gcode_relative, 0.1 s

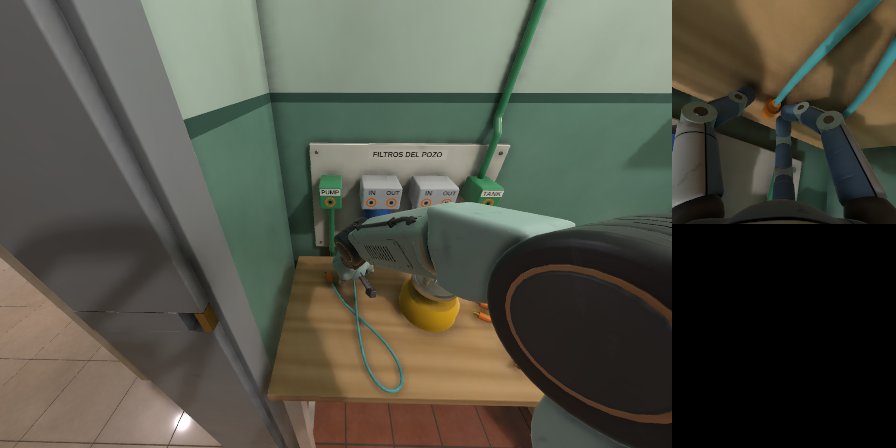R 583 195 18, 47 5 -88, -6 100 2, 23, tips 0 -43 149, 5 2 144, -10 5 147. Base. Camera 111 213 523, 82 3 -57, 4 -100 0

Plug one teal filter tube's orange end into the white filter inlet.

G91 G1 X0.0 Y0.0 Z0.0 A0.0 B0.0 C0.0 S14.3
M100 (thumb) 0.0 5.2 -1.7
